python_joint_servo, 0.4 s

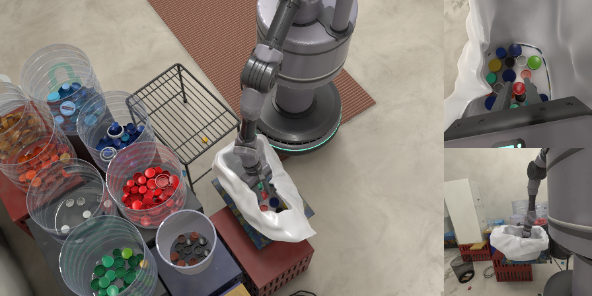R joints -29 108 59 73 26 29, 391 312 346, -4 40 -91, 99 11 0, 29. Torso joints 20. Camera 875 903 2199, -22 -41 -89, -83 56 -5
arm.servo_j([-0.507, 1.878, 1.024, 1.282, 0.449, 0.501])
arm.gripper.move(0.029)
torso.move(0.020)

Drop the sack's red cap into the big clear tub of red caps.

arm.servo_j([-0.463, 1.850, 1.080, 1.309, 0.455, 0.423])
arm.gripper.move(0.027)
